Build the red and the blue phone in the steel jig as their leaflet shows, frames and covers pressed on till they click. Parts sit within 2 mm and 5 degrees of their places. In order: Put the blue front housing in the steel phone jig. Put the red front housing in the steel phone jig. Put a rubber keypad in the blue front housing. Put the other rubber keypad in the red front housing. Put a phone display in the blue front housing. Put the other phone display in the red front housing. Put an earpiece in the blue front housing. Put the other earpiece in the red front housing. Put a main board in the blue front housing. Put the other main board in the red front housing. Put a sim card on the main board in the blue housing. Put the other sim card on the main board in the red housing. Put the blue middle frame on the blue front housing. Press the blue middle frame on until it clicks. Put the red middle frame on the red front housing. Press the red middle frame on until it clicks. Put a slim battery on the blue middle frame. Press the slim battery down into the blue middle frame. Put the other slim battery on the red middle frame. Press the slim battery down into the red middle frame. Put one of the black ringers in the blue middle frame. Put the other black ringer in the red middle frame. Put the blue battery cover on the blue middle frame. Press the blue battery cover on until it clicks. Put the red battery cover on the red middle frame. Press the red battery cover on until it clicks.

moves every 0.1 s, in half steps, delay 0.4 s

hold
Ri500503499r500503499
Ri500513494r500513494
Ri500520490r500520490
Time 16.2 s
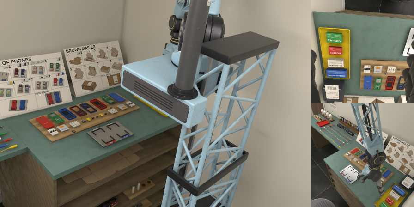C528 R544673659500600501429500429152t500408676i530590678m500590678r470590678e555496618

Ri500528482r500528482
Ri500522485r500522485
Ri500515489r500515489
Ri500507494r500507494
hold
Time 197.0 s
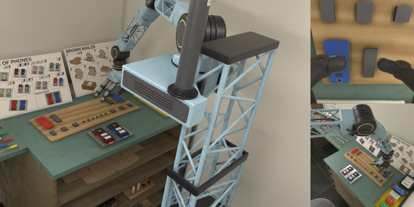C528 R471736702496600497430496429047t500463658i530624657m500534660r470624657e518579642

R500502504503500499500
hold
hold
hold
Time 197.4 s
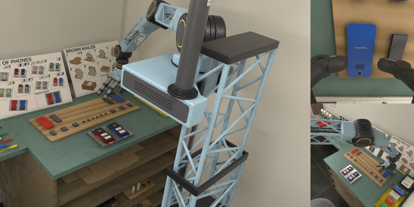C528 R472740712495600497430494429047t500463658i530624657m500534660r470624657e519592642

R500516500
R500530500
R500534500
R499522502
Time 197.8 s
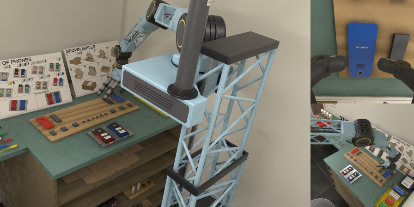C528 R472740712496600498430495429047t500463658i530624657m500534660r470624657e519591642

R500512500
R499506497
hold
R500500500
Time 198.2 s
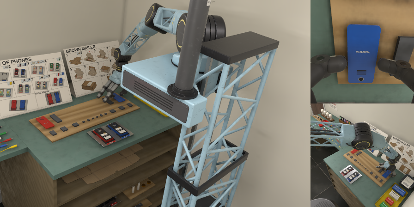C528 R472745712496600498430495429047t500463658i530624657m500534660r470624657e518598640

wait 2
Rt500501500m500498500
Rt500504500m500495500
R500500500m500495500
Rm500495500
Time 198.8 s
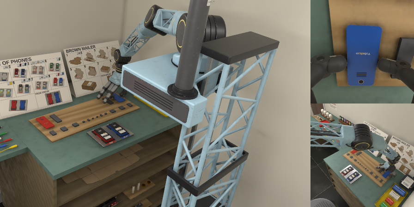C528 R472746712496600498430495429047t500464658i530624657m500534660r470624657e518599640

Rm500499500
Rt500502499i500498502m500498499r500498502
Ri500496503r500496503
Ri500495504r500495504
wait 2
R500488500i500498502r500498502
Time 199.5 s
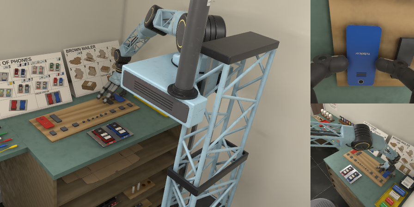C528 R472746712496600498430495429041t500466658i530623658m500531661r470623658e518599640

R500474496
R502462479
R505462455
R508464430498502499500
R510470409
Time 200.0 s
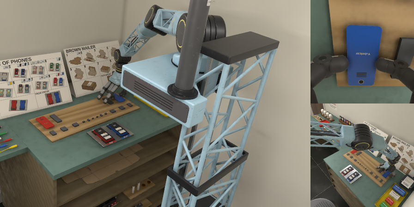C528 R472745712496600498430495429041t500467658i530619661m500531660r470619662e518595641

R510476397
R510482391
R510488391500502500500
R512492392
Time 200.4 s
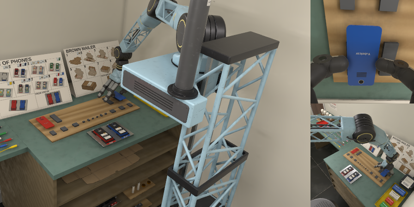C528 R473737701496600498430496429041t500467658i530618662m500531660r470618663e519577643

R510494391
R511498389
R511502389
R510502391498502499500
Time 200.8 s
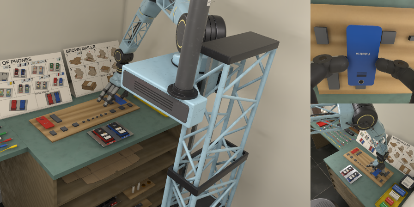C528 R475734679495600499429496430041t500467658i530618662m500531660r470618663e514561641

R510504391
R510508391
R510516391497500501500
R510520395
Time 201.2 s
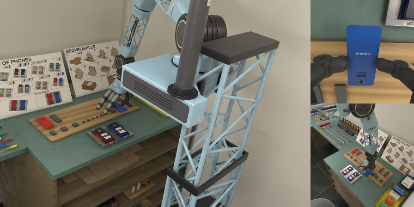C528 R478734656495600499429496430041t500467658i530618662m500531660r470618663e503553636

R511522416498502499500
R507522438
R503514468
R502506487
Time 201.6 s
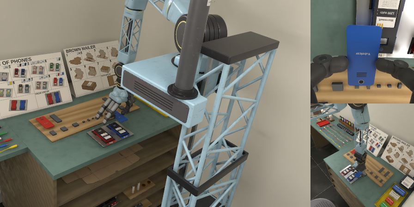C528 R480736634495600498428495431041t500467658i530618662m500531660r470618663e490552630

hold
hold
R499510502
R499518502498500499500
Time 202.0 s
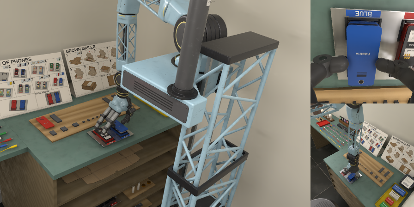C528 R481740623495600498427495431041t500467658i530618662m500531660r470618663e483555627

R499518502
R499510502
R500506500
hold
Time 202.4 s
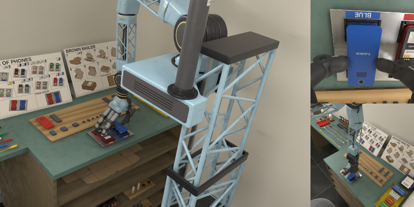C528 R481741623495600497428495431041t500467658i530618662m500531661r470618663e483557627

hold
hold
Rt500501500m500499499
Rt500501500m500499500
